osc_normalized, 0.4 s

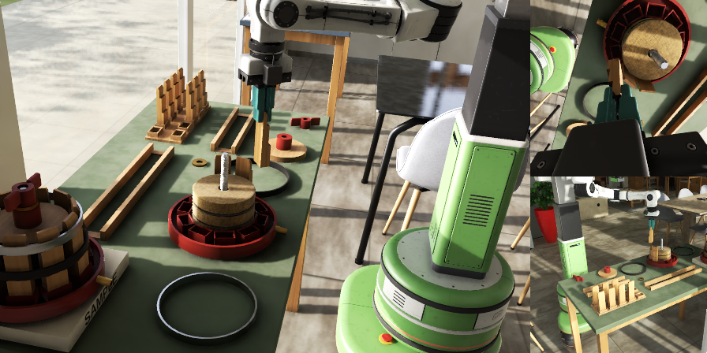R 464 438 263, 0 0 -100, 83 56 0, 8. Base. Camera 291 1507 692, 13 -88 -47, -98 -18 7

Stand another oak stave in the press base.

[0.001, 0.003, -0.433, 0.000, 0.000, 0.000, 1.00, 0.000, 0.000, 0.000]
